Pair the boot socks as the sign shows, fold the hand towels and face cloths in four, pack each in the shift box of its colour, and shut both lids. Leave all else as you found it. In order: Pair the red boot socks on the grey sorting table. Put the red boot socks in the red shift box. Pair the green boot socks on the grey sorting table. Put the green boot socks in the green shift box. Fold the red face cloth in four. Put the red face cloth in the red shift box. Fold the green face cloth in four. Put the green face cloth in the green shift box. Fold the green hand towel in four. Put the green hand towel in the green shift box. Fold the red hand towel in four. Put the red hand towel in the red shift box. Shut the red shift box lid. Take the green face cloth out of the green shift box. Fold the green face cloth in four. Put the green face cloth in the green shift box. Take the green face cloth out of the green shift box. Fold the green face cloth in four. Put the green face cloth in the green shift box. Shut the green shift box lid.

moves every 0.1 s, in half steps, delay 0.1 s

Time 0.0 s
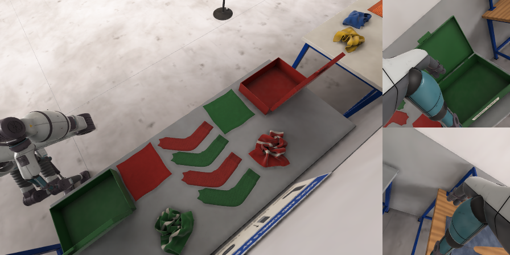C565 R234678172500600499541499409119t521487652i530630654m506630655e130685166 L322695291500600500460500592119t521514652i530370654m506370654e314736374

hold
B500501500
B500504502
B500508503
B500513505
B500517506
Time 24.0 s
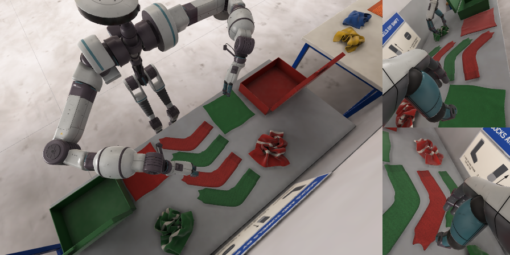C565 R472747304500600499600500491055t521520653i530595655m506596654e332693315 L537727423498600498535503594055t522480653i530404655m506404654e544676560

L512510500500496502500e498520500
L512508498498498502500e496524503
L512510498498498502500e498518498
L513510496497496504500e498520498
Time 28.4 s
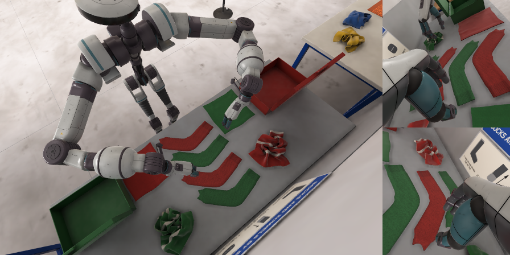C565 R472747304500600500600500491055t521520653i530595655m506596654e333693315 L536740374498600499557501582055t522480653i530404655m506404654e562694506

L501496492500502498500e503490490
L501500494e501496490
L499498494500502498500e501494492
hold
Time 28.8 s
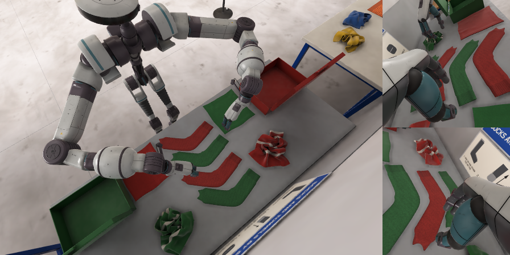C565 R472747304500600500600500491055t521520653i530595655m506596654e333693315 L536740373500600500558500581055t522480653i530404655m506404654e562692504

hold
L500500500
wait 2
R502502500 L502502482
R504506501 L505506462500502500500
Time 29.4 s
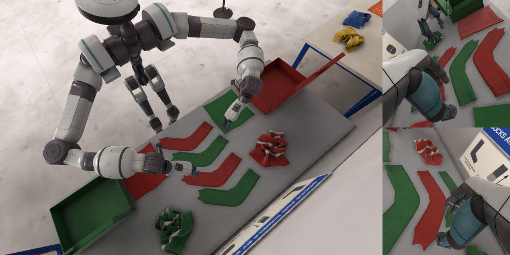C565 R472747304500600500600500491055t521520653i530595655m506596654e333693315 L536740373500600500558500581055t522480653i530404655m506404654e562693503

R506514501 L506512442
R506518499 L507518430502504498500
R506522501 L508524426
R506524501 L506528426500504500500e494514427
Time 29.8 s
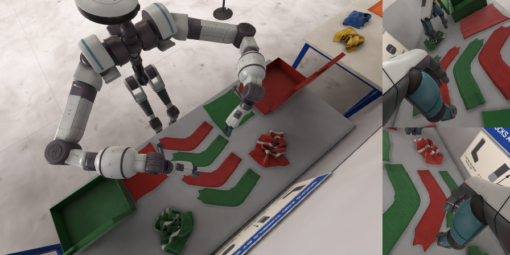C565 R473750304500600500600500491055t521520653i530595655m506596654e334695315 L538743360500600501560500580055t522480653i530404655m506404654e562697488

R506528503 L505534430498504500500
R506530501 L507538434498504498500
R504536501500502498500 L506544436498504498500
R504540501 L506548438500504498500
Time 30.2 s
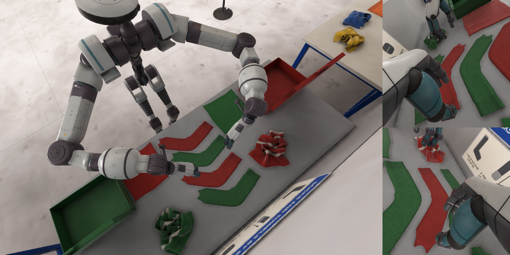C565 R475756304500600500600500491055t521520653i530595655m506596654e335698315 L539750345500600501563500578055t522480653i530404655m506404654e559701473

R502544500 L507554444500504498500
R502548500500500500500e504514503 L507560450498504500500
R500552502 L505566460498504500500e481524457
R502550500 L504568466
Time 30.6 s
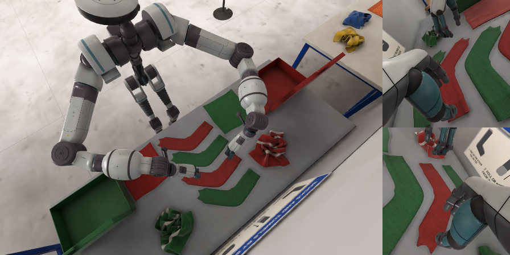C565 R475766304500600500600500491055t521520653i530595655m506596654e336702316 L541762334499600501565500576055t522480653i530404655m506404654e555706461

R500550500 L505562474498502498500
R500546502 L502558482
R500534500 L502544488
R500522500 L501528494
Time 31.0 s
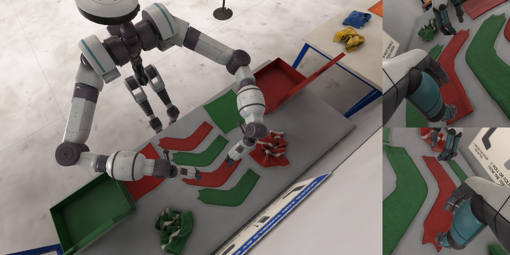C565 R475776304500600500600500491055t521520653i530595655m506596654e337706317 L542775329500600501566500575055t522480653i530404655m506404654e551712456

R498512502 L500516498
hold
hold
R500500498
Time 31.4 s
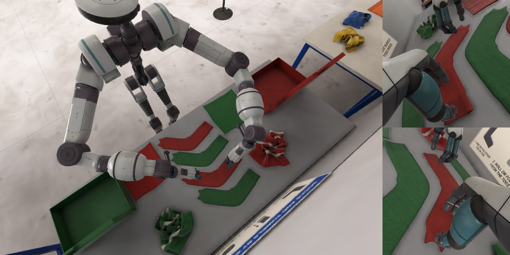C565 R475778304500600500600500491055t521520653i530595655m506596654e337707318 L542778328500600500566500575055t522480653i530404655m506404654e551713455

hold
R500502500 L500502500
R500504500 L500504500
R500506500 L500506500
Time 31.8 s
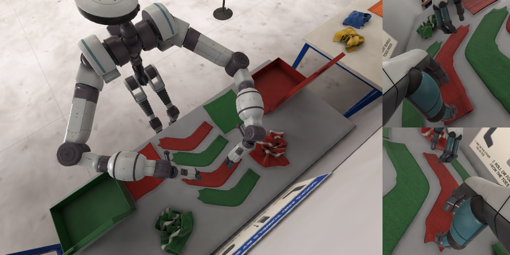C565 R475779304500600500600500491055t521520653i530595655m506596654e337707318 L542779328500600500566500575055t522480653i530404655m506404654e551713455

R500506500 L500506500
R500506500 L500506500
R500506500 L500506500
R500506500 L500506500
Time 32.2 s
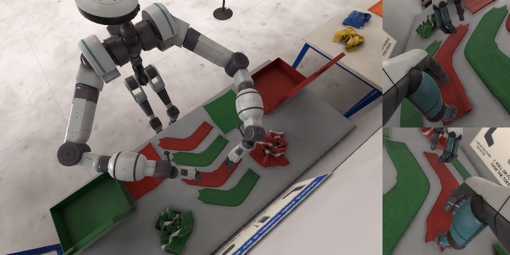C565 R475780304500600500600500491055t521520653i530595655m506596654e337707318 L542780328500600500566500575055t522480653i530404655m506404654e550714455

R500506500 L500506500
R500506500 L500506500
R500506500 L500506500
R500506500 L502504500
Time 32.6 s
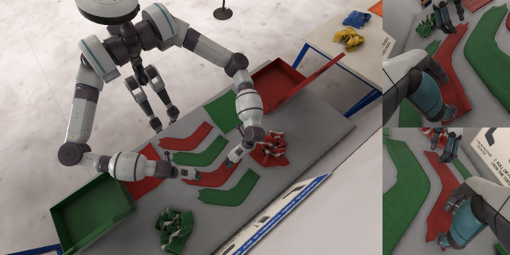C565 R475781304500600500600500491055t521520653i530595655m506596654e337708318 L542781328500600500566500575055t522480653i530404655m506404654e550714455

R500506500 L502506500
R500506500 L500506500
R500506500 L500506500
hold
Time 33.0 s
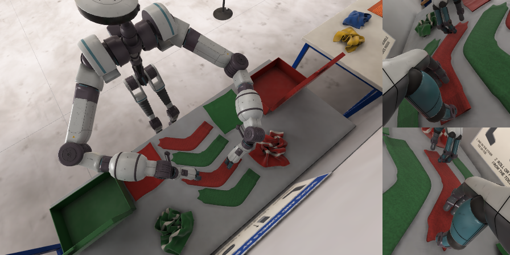C565 R475782304500600500600500491055t521520653i530595655m506596654e337709318 L542783328500600500566500575055t522480653i530404655m506404654e550715455

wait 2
L498502500
R500504500 L500504500
R500506500 L500506500
R500506500 L500506500
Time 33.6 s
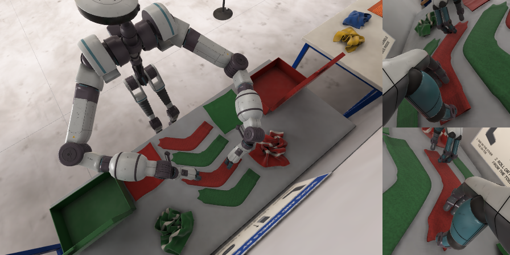C565 R475783304500600500600500491055t521520653i530595655m506596654e337709318 L542783328501600500566500575055t522480653i530404655m506404654e550715455

R500504500 L500506500
R500504500 L500506500
R500506500 L500506500
R500506500 L500506500
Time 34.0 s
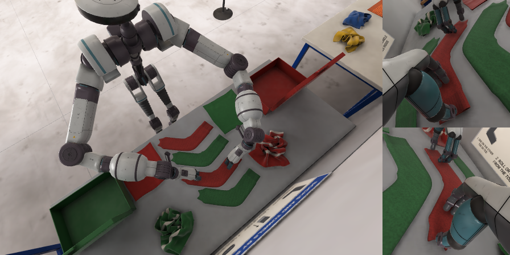C565 R475784304500600500600500491055t521520653i530595655m506596654e337709318 L542785328500600500566500575055t522480653i530404655m506404654e549716455

R500506500 L500506500
R502504500 L498506500
R502506500 L498506500
R500506500 L500506500
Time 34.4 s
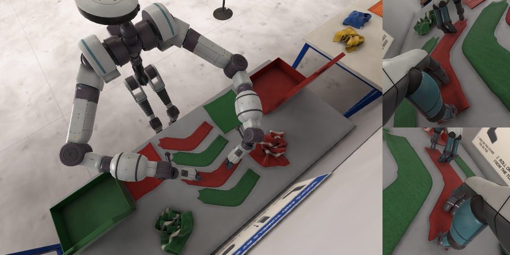C565 R475785304501600500600499491055t521520653i530595655m506596654e338710319 L542786328500600500566500575055t522480653i530404655m506404654e549716455

R500506500 L500508500
R500508500
L500506500502502500500
Lm500499501
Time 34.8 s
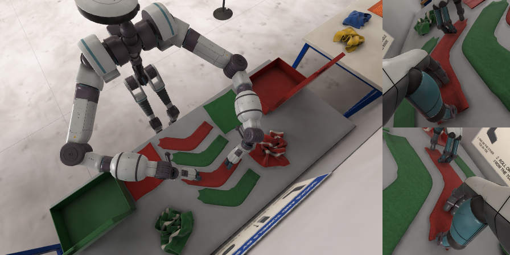C565 R475785304501600500600499491054t521520653i530595655m506595654e337710319 L542786328500600500566500575055t521480653i530405655m506405654e549716454

Rm500501501 Lt500500501
Ri500501500
Lt500499501
Rt500503500i500497500m500497500 Lt500496500i500504500m500503500
R502506500t500505500i500495500m500495500 L498506498t500494499i500505500m500505500
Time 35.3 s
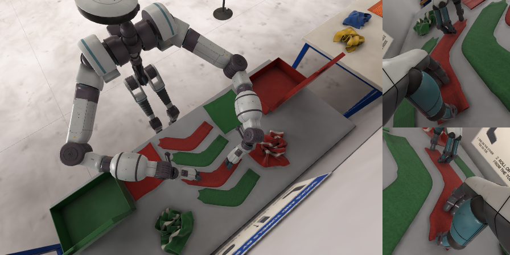C565 R475785304501600500600499491054t522521653i530595654m506595654e337710319 L542786328500600500566500575054t521480654i530405655m506405654e549716454

R504506501 L497506496i500505500
R506506499t500504500i500495500m500495500 L497506496t500495500i500505500m500505500
R504506499t500503500i500495500m500495500 L499506496t500496500i500505500m500505500
R504506499t500503500i500495500m500496500 L499506496i500505500
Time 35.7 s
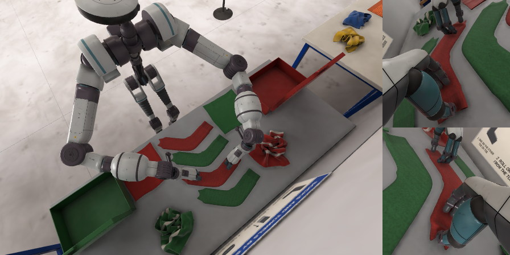C565 R477785304501600500600499491044t522525653i530589655m506589654e338710319 L541786327500600500566500575043t521475653i529411655m506411654e548716453

R504506499t500504500i500495500m500496500 L499506496t500495500i500506500m500504500
R504506499i500495500m500496500 L499508496i500506500m500504500
R504506499t500504500i500495500m500496500 L499506496t500495500i500506500m500504500
R504506499t500504500i500495500m500496500 L498506498t500495500i500506500m500504501
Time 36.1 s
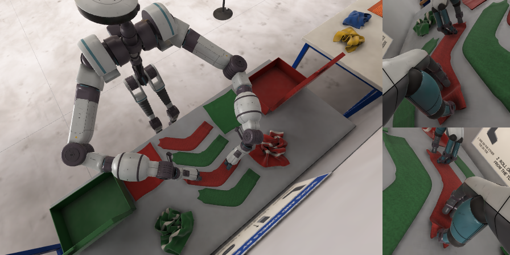C565 R478785304501600500600499491035t522529653i529584655m506585654e340711319 L540786326500600500567500575034t521471653i529417655m506416654e548717452

R504508499t500504500i500495500m500496500 L498508498t500495500i500506500m500504501
R504508499t500504500i500495500m500496500 L499508496t500495500i500507500m500505500
R502506498t500504500i501495500m500496500 L499508496t500494500i500507500m500506500
R502506498t500504500i501494500m500496500 L498508498t500494500i500507500m500506500
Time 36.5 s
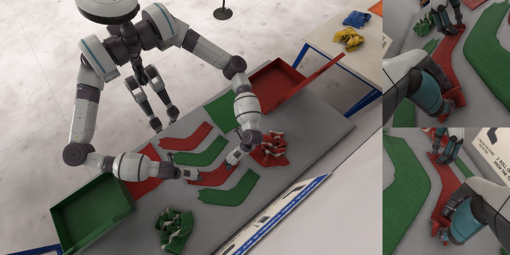C565 R479785304501600500600499491026t522533653i529580655m506580654e341711318 L539786325500600500567500575023t521466654i529423655m506422655e548717452

R504508499t499504500i500494500m500496500 L498508498t500494500i500508499m500505500
R504508499t499504500i500494500m500496500 L499508496t500494500i500508499m500506500
R504508499t500504500i500494499m500496500 L499508496t500494500i500508500m500505500
R504506499t500505500i500493499m500496500 L497506496t500493500i500506500m500505500
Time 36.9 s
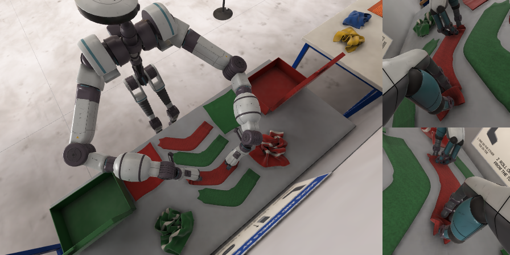C565 R480785304501600500600499491015t521538653i530573655m506575654e342711318 L539786325500600501566499575009t521460654i529432656m506429655e547717451

Rt500505500i500494499m500496500 Lt500492499i500507499m500505500
R500506498t500505500i500495500m500496500 L498508498t501492500i500506499m500505500
Rt500505500i500495500m500496500 Lt501494499m500506500
R500508500t500505500i500495500m500496500 Lt501497499m500506500
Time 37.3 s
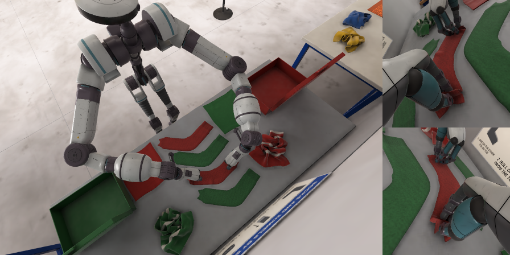C565 R480785304501600500600499491006t522543653i530568655m506571654e342711318 L538785324500600501566499575002t521457655i530435655m506434655e547717451

Rt500505500i500494500m500496500 Lt501494498m500501499
R498508500t500506499i500494499m500495500 Lt502482495i500511496m500503498
Rt500507499m500495500 Lt503470490i499518493m501506496
Rt500507499i500497499m500495500 Lt505463485i499524489m501509495
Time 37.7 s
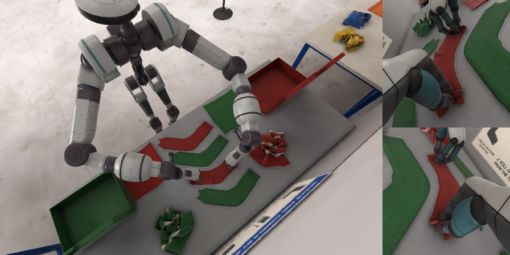C565 R481785304501600500600499491000t522545654i530565655m506566655e342711318 L538786324500600501566499575000t521455654i530436655m506437654e547717451

Rt500502499m500495500 Li498524489
Rt501509498i499493498m500497499 Lt505464485m500509495
R498508498t502521492i499485494m501494496
Rt503533487i498478490m501491494 Li498524489
Rt504535485i498476489m501490495 Lm501507496
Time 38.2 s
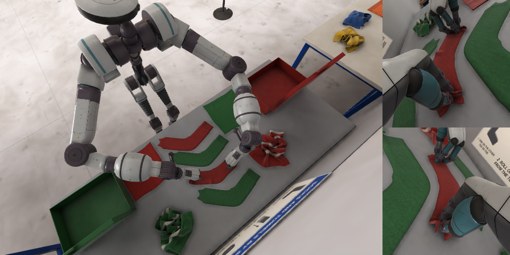C565 R481785304501600500600499491000t521546654i530564655m506562654e342711318 L539786324500600501566499575000t521454654i531436655m505439653e547717451

hold
Ri496478490
hold
R498502500 L500502498
R498492498 L500492498
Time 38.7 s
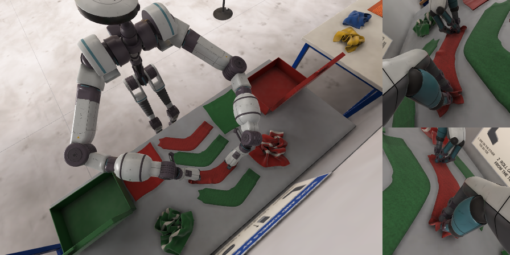C565 R480785304501600500600499491000t520547654i531562655m506562653e342711318 L538786324500600501566499575000t520454654i530435655m506439653e547717451

R498480498t505534486 L502478500
R500464500 L502462500
R500456502500500502500 L500454502
R500454500i498482491 L500452502
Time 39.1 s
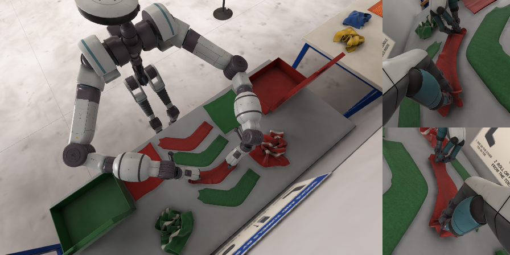C565 R480778304500600500600500490000t520550653i530558653m506562654e342709317 L538778324500600500567499575000t520454654i530435655m506439653e549714452

R500456502t505532486 L502456502500500502500
R497456504 L497456504
R495456507 L493456509500500500500e515478512
R490456513e489476494 L490456513e516476518
